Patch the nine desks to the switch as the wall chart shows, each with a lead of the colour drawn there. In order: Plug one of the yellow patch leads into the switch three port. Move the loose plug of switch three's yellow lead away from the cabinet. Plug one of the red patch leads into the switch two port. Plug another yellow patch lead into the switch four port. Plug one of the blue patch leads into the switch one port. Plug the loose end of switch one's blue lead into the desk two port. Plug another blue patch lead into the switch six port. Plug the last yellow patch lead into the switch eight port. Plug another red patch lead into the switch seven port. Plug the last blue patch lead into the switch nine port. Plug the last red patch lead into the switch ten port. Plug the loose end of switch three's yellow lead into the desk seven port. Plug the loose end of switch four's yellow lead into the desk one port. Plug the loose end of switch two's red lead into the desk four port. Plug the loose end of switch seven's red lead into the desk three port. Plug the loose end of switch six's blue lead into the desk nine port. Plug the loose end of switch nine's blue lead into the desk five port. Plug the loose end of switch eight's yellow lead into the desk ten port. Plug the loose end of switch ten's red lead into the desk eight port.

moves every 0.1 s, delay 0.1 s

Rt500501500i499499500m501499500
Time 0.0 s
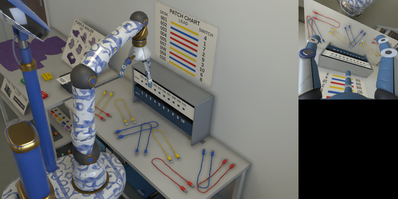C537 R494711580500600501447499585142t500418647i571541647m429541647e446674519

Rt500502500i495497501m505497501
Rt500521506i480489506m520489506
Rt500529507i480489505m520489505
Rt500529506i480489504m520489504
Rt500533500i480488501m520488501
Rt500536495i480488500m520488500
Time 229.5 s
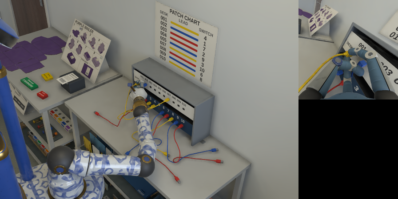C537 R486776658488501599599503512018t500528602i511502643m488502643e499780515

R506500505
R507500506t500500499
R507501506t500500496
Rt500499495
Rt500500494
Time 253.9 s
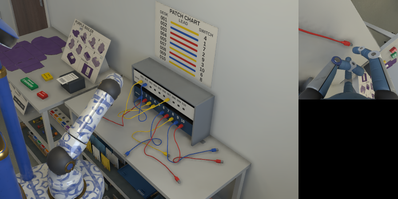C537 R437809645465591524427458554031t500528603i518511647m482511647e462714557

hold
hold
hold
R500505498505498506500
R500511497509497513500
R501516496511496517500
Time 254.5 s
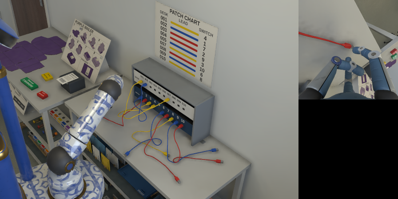C537 R436813645463589527427454551031t500528603i518511647m482511647e465717557

R500519497511496516500
R500516499508498511500
R500510499
R500505499
hold
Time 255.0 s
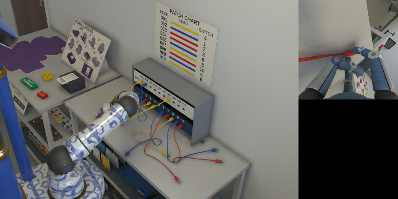C537 R436820644444574536437433540031t500528603i518511647m482511647e480732551

R500500500
hold
Ri493496500m506496501
Ri487492493m513492493
Ri487492493m513492493
Ri487492493m513493493
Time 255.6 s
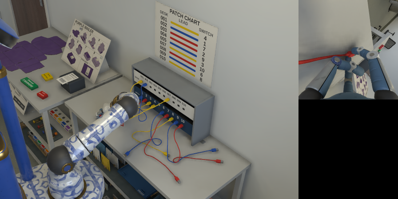C537 R436821644444574536438433540023t500528603i513508646m487508647e480733551

Ri486495492m514495492
Ri485497492m515497492
Rm515498492
Ri486499492
hold
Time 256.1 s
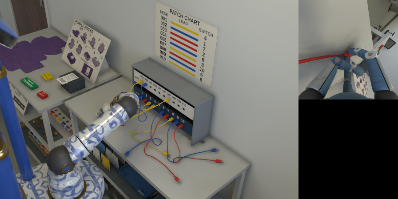C537 R436820644444574536438433540019t500528603i511503643m488503644e480733551

hold
R500488500
R500475500
R500462499499501500500
R500453499498503501500
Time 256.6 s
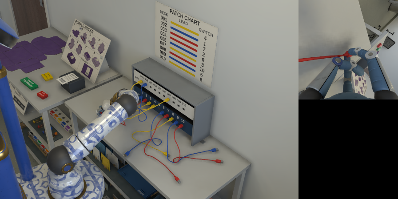C537 R436814644444574536438433540019t500528603i511503643m489503644e480729550

R500444500494509505500
R499442500490515509500
R499446500487519512500
R500453499487522514500
R502457499487524516500
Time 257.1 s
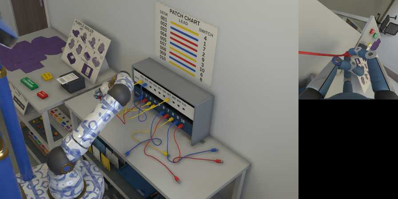C537 R436785644443573538460435564019t500528603i511503643m489503644e474712544

R504460498489524518500
R510469495491524519500
R519478491492523519500
R529487487494523520500
R535496484496524521500
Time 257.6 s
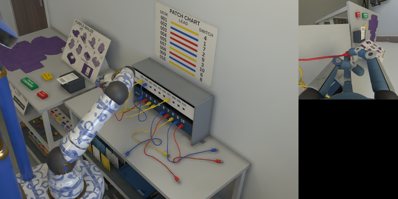C537 R442768642441562552514444582019t500528603i511503643m489503644e472702534

R539500483498524521500
R539501483499523520500
R540501482501523521500
R540501482503524521500
R540501482505524520500
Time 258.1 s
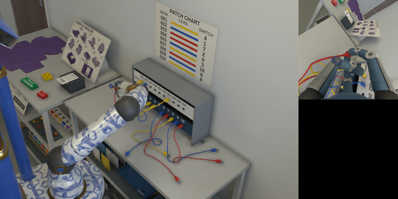C537 R463767633449541576567463564019t500528603i511503643m489503644e484706515

R538501483507524519500
R538502485509524519500
R538502488511523518500
R533504496511522515500
R528505504510519513500
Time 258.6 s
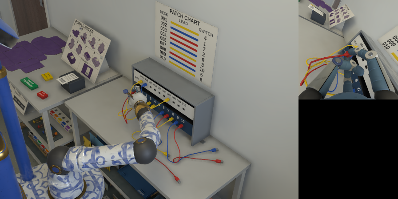C537 R485767626478515596596486524019t500528603i511503643m489503644e500734488

R528508512510517511500e495616505
R531513521509515509500e487595521
R529516524507511506500e487563527
R522516521
R514512514501502500500
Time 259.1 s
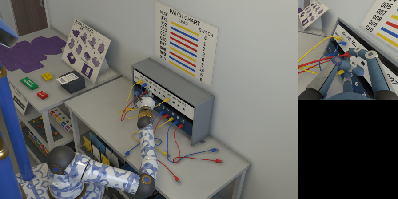C537 R501773635502499600600501498019t500528603i511503643m489503644e499784490

R506506507
hold
hold
hold
hold
R501501501499502501500t500500498
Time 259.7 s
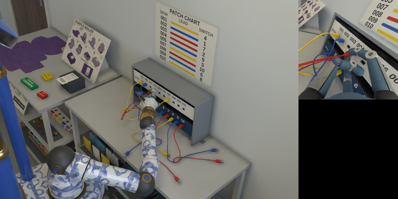C537 R503775638503499600600501497019t500528603i511503643m489503644e498786494

R502502502498503502500t500500499
R502502503498502501500
R503500503t500500501
R504500503
R504500504
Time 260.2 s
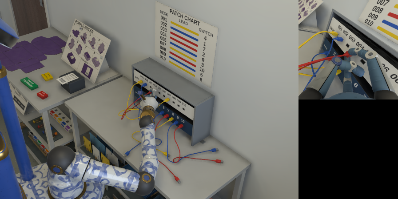C537 R505776639506502600600502494019t500528602i511503643m489503644e498787495

R505500505
R505499504
R504499502
hold
hold
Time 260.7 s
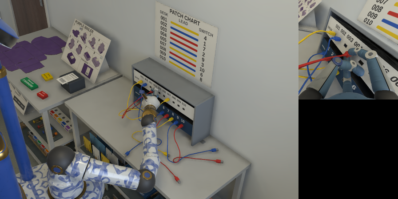C537 R507776640506502600600502494018t500528602i511502642m488502643e499785497

R501500501
hold
Ri490499499m509500499
Ri483496490m518496489
hold
Rm519496488
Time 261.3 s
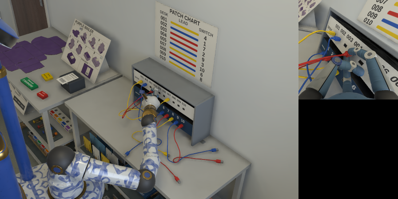C537 R507776641506502600600502494018t500528602i511501643m488501644e499785497

Rt500500498i483498490
hold
hold
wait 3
R502500503500502500500
R504500506500504500500
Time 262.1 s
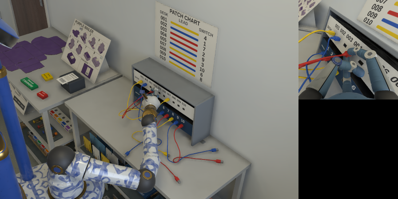C537 R507776641506502600600502494018t500528600i511500642m489500643e499785497

R506500507500505500500e495514510
R509500507500506500500e495512511
R510500507500505500500e498505509
R510500508e501497508
R508501507e501496506
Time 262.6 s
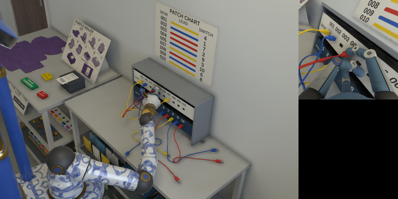C537 R510776643514502599599502486019t500528600i510495639m488495640e497790501

R506501506e501497504
R501501503e500500502
R497501501
R494501499e500500498
R493500498e501498497
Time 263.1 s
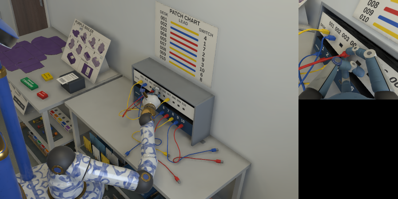C537 R509776642515502599599502485019t500528600i511496640m489496640e497790501

R495500499
hold
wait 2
Ri508505499m492505499
hold
Ri508504499m492504499
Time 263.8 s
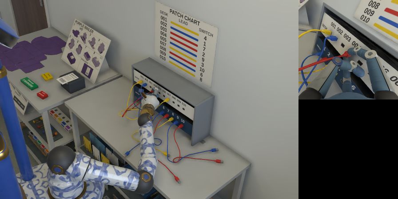C537 R508776642515502599599502485019t500528600i512501642m488501642e497790500

Rt500500501i510506500m490506500
Ri504505503m496505503
Rt500500502i499504504m500504504
Ri495501503m505502503
Ri496501503m503501503
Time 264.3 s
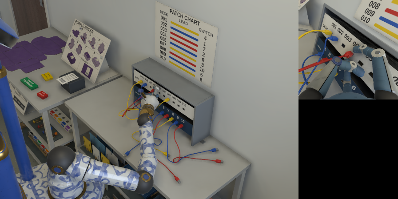C537 R508776642515502599599502485035t500528601i522509643m478509644e497790500

R500500500i494501502m505502502
Ri493502502m506503502
Ri494503502m505504502
Ri499505503m502506503
R502500499i505506503m498507503
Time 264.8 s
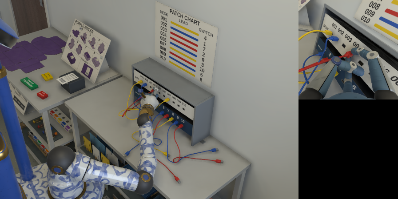C537 R507776642515502599599502485025t500528603i513509646m485509646e497790500

R502498490501501499500i510507502m494508502
R501495479502501498500i509504499m492507499e501496478
R494488469501500498500i503498498m496497498e504484467
R487482463i499496498m499495498e505475462
R479475463m501496499
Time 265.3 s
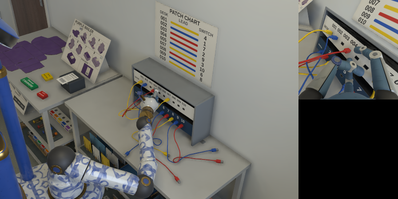C537 R507773634516500599599500484036t500528602i520513647m480514647e497788491

R483481477i498499500m502499500
R492492493
hold
hold
R482480484
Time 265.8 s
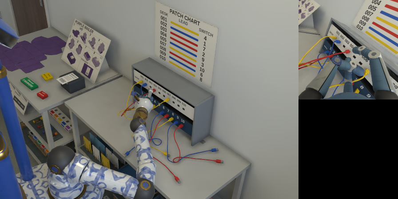C537 R501766624515500599599500485031t500528602i518510646m482511647e498782482

R466464470
R467467471
R480480483
R491491493
hold
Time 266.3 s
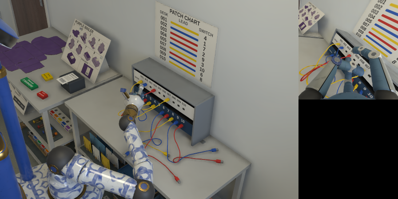C537 R489754613516500599599500484031t500528603i518510646m482510647e498774474

R499499500
hold
hold
R501501498497504498500e501498502
R502502495494508496500
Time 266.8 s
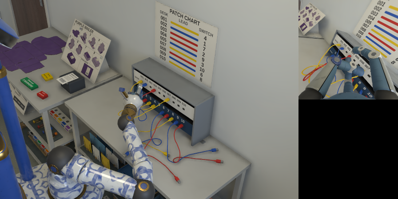C537 R488753612516500599599500484031t500529602i518510646m482510647e498773474

R503503494490512493500
R504504492487516492500
R504505491483519492500
R505506490481520493500e507448529
R505506490480521494500e504448537
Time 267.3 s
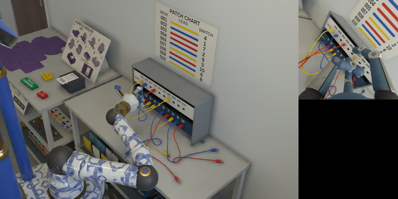C537 R491756608542518589590480461031t500528602i518510646m482510647e501759479

R506506489479522496500e500449543
R506505490479522498500e496454547
R506505490479522500500
R506506490479523502500e486456546
R506506491479523503500e478447541
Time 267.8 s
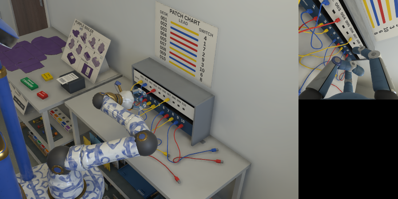C537 R495760601572543555569457442031t500528603i518510646m482510647e500735500

R506506490479522505500e471444536
R507506489480522508500e468450531
R510508484481523510500e469460526
R514512479482523511500e473470520
R520517470484521512500e480478509
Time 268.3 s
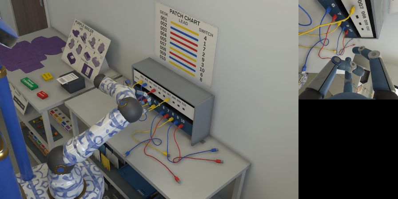C537 R500765592578563503550441436031t500528603i518510646m482510647e486710517

R525522462485520513500e490488501
R527525457487519513500e497495496
R529527455489519513500
R530527454491519514500
R530529454492517514500e515515489
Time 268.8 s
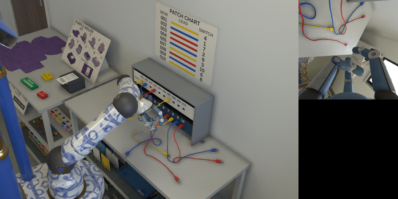C537 R513778570554574460541435435031t500528602i518510646m482510647e482704518

R528531455493514511500e511511489
R526533456495510508500
R525535457497506505500
R524537459499503502500
R520536466
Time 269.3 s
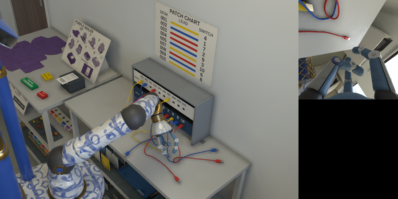C537 R528796546532576444538435434031t500528602i518510646m482510647e489712510

R515534473e511516483
R509530483
R504523492
R501513498
R500504500
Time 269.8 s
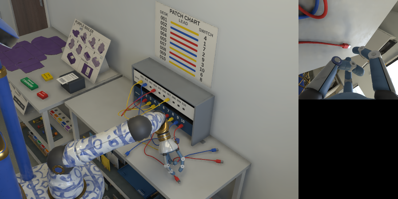C537 R533812535532576444538435434031t500528603i518510646m482510647e495720504

hold
hold
hold
R501504498503500502500
R501510495505500503500
R501514495505501503500
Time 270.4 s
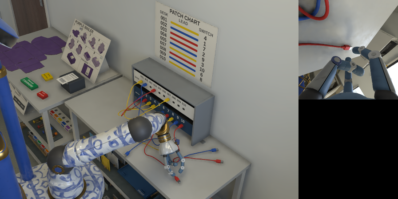C537 R534814535531578446539438432031t500528603i518510646m482510647e495720503

R501515497504501502500
R501512498503500501500
R500508499
hold
R500501500
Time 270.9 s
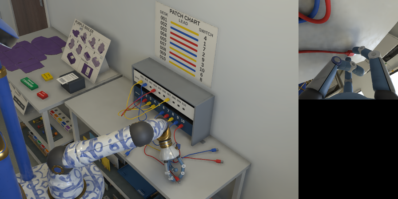C537 R534820534528582450540443428031t500528602i518510646m482510647e496723500

hold
hold
Ri494496501m506496501
Ri487492493m513492493
Ri487492493m513492493
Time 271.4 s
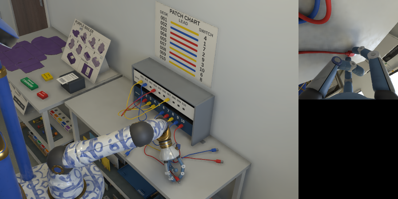C537 R534820534528582450540443428027t500528602i516509647m484509647e496723500

Ri487493493m513493493
Ri485496492m515496492
Ri484499492m516499492
hold
Rt500500498
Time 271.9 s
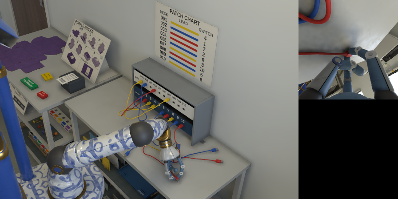C537 R534820534528582450540443428020t500528603i512503644m488503644e496723500

Rt500499497
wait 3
R499489503
R498477508500499500500
R493468515500495500500e492484502
R488463521499490500500e489480503
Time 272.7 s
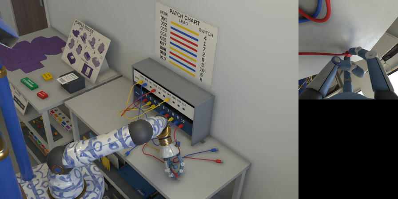C537 R533815535529582450540443429019t500527600i512503644m488504644e495720500

R482460526499484500500e485475505
R477459532499480500500e483473505
R475460535500478500500
R474462536500477500500
R472467538499476499500
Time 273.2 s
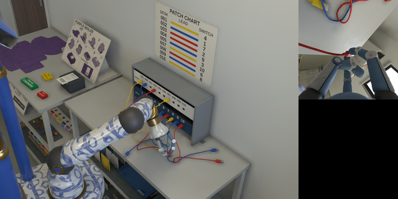C537 R524794550543582461560442444019t500527600i512503644m488504644e487707502

R470473542499476499500e488486511
R468480545500476500500e492493514
R469486546500477500500e494496517
R468488547500477500500e495498520
R467488547500477500500e495499520
